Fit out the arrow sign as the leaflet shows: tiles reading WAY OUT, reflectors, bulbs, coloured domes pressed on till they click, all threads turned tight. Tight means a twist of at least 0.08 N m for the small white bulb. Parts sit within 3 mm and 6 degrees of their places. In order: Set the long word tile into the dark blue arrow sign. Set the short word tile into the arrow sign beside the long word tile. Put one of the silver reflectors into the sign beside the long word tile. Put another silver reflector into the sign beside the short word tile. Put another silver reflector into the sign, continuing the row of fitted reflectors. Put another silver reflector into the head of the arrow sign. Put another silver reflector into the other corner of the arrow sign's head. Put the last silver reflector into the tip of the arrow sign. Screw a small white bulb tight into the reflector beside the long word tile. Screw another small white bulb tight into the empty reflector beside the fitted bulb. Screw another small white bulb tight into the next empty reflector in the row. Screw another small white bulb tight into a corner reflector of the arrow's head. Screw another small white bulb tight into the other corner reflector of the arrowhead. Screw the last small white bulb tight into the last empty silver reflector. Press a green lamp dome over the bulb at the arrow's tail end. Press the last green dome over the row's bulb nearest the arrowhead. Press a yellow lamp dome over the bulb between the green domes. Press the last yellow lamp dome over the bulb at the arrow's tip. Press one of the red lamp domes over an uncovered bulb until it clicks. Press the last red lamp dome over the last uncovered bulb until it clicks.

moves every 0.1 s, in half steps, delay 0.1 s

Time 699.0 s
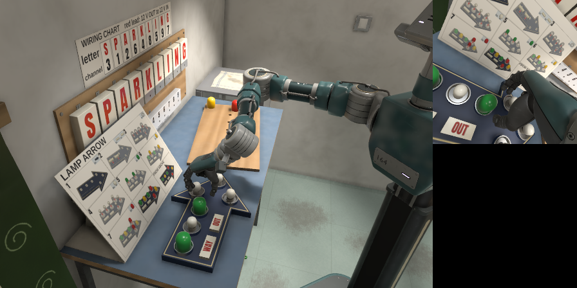C533 R496662439500600500406500535054t515512624i524581625m506581625r490541564l478539558e541605508

R539500601500476500500r500499501
R539502601500476500500r500499501
R539502601502476500500
R539500601500476500500
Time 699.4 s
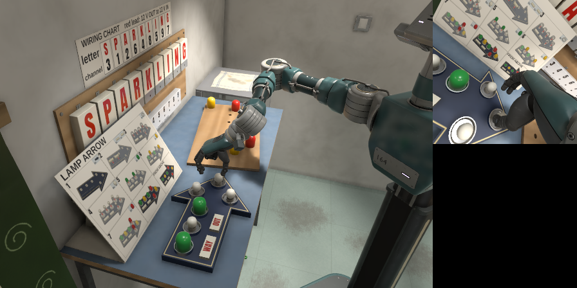C533 R504662461499600500402499518054t515512624i524581625m506581625r490541566l478539559e560604531

R537500601500476498500
R537502603500476500500e642492562
R537502601500476500500e643496550
R539502601500476500500e636494531
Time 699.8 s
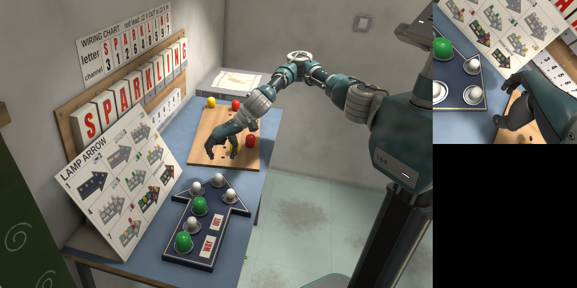C533 R512661483500600500400500500054t515512624i524581625m506581625r490540566l478539559e587602546

R537502601500476500500e625488518
R537506603502474500500e612484507
R536508599502474500500e592482500
R528518584500476500500e568486499
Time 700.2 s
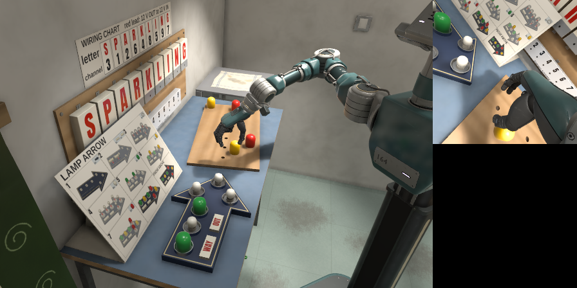C533 R521662504500600500402500482054t515512624i524581625m506581625r490540566l478539559e613600551

R522528562500478500500e536498496
R512524533502486500500e518500499
hold
hold
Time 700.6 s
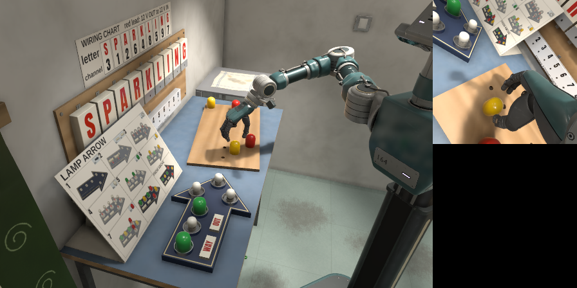C533 R526666519499600500405499468054t515512624i524581625m506581625r490540566l478539559e624598551

hold
hold
hold
R498502494
R497504492
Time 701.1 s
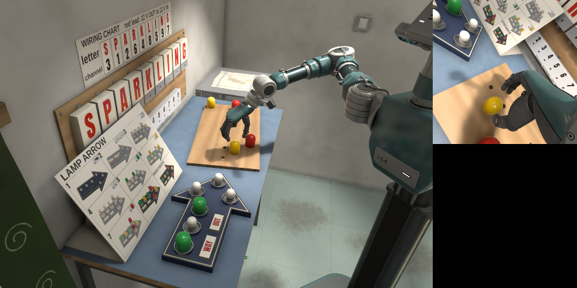C533 R526666519499600500405499467054t515512624i524581625m506581625r490540566l478539559e624598551

hold
hold
hold
R502524498
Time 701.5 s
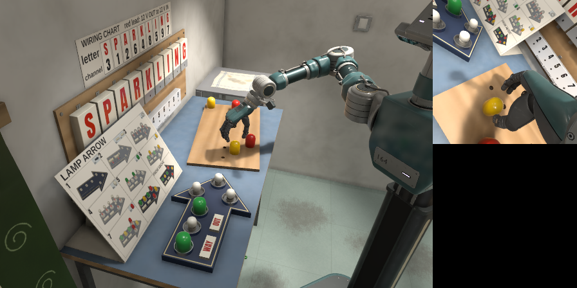C533 R525666518499600500405500467054t515512624i524581625m506581625r490540566l478539559e623598551

R504544498
R502546498
R500536496t500503500i500497500m500497500
R500526494t500509500i500492500m500491500
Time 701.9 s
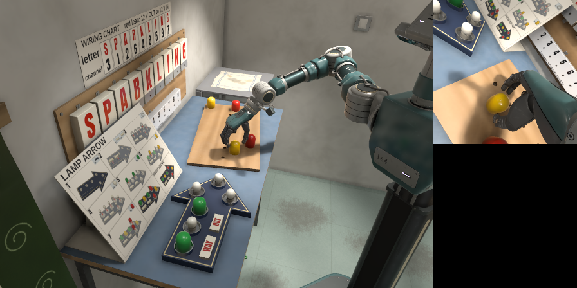C533 R526673519499600500405500467054t515512624i524581625m506581625r490540566l478539559e622598551

R500518494t500512500i500488500m500488500
R500510496t500511500i500488500m500488500
Rt500503500i500492500
Rt501514497i499495499m500494497r500500499
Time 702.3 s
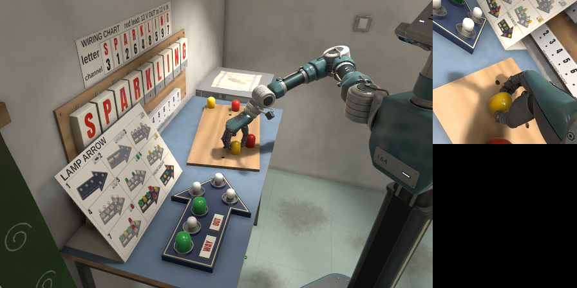C533 R526676519499600500405499467036t515520625i524571626m506571626r490540566l478539559e621598551

Rt503532490i498489496m500488494r500500497l501501498
Rt505543482i497483493m499482491
Rt504541483i498481494r500500497l501501497
Rt504541482i497478493m500478491r500500497
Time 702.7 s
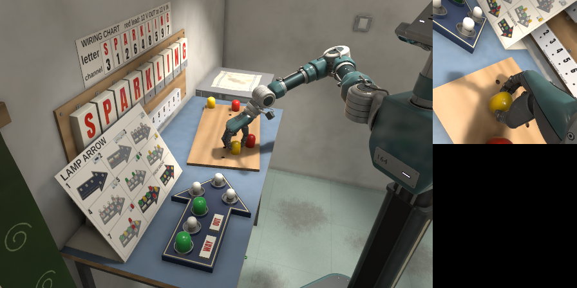C533 R526676519499600500405499467033t516523624i524571625m505571625r490540563l479540557e621598551

R498502494t504540483r500500497l500500498
R498498494r500500497l500500498e494510500
R500490494
R500470494500498500500t504541482r500501497l500501498
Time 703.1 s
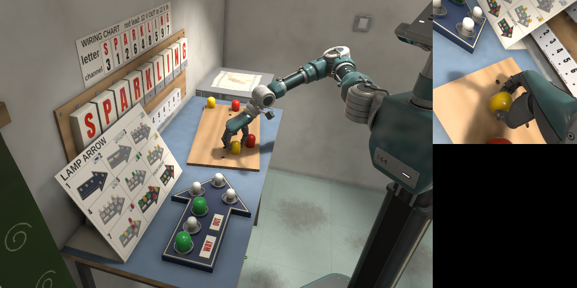C533 R526676519500600500405500467033t516523624i524571625m507571625r490540560l479540554e621599551

R501450492
R495424484
R492408471r499501499l500501498e502498500
R482414445e478504503
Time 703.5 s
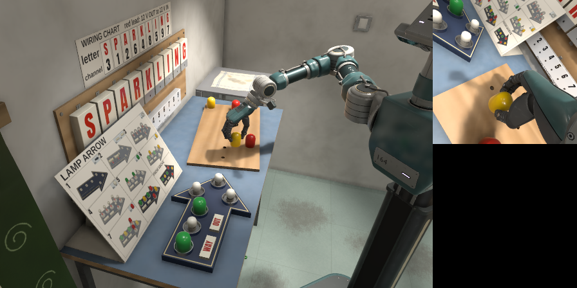C533 R526663517499600501406500467033t516523624i524571625m507571625r490541557l479541552e623597551

R473434420500498498500
R465464399r500501499
R461488391500498500500
R460500385
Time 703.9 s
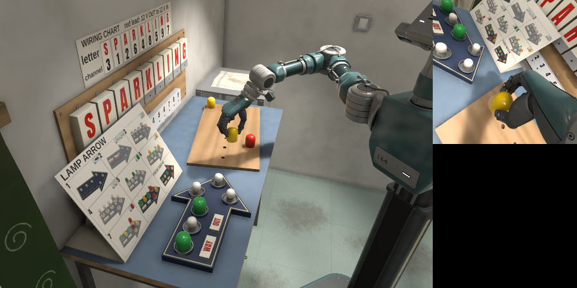C533 R520651501500600501406500466033t516523624i524571625m507571625r490542556l478542551e614597551

R462502385
R462500385498498500500
R461502387
R461502387500498500500
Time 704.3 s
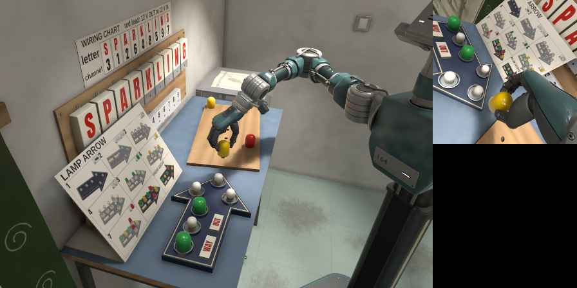C533 R511651478500600500406500465033t516523624i524571625m507571625r490543556l478542551e591599548

R464502385
R464500385
R463500387500498500500
R461500389
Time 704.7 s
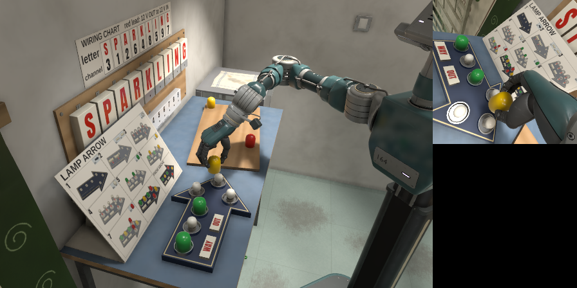C533 R503652454500600500407500464033t516523624i524571625m507571625r490543556l478542551e567603536

R463502389e423508429
R463502389e427504419
R463502389500498502500e437508420
R467518398e449512424
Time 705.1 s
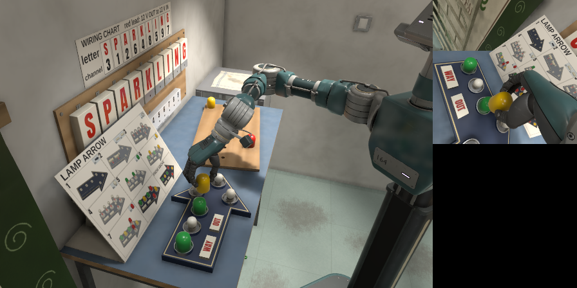C533 R495652432500600500407500463033t516523624i524571625m507571625r490543556l478542551e548606519

R472534410
R480548439
R490550467500498500500
R499536490
